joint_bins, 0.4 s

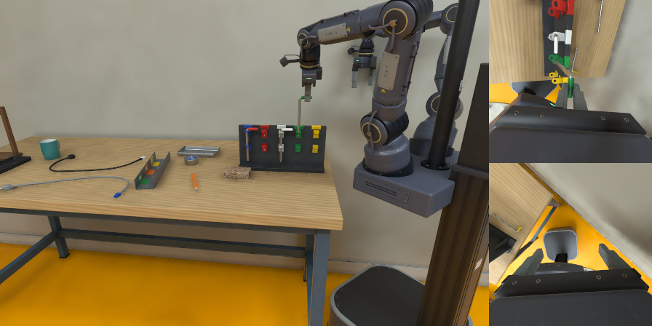R joints -10 12 11 92 -21 85 25, 411 -170 1151, 0 0 -100, 0 -100 0, 110. L joints -5 -15 -7 112 -6 67 43, 343 257 1148, 27 -26 -93, 67 -65 37, 10. Torso joints 539. Base. Camera -471 1102 1335, 77 -52 -36, -57 -82 -3

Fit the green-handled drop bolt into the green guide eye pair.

128 128 128 128 128 128 128 255 132 134 118 152 129 98 117 0 128 128 128 128
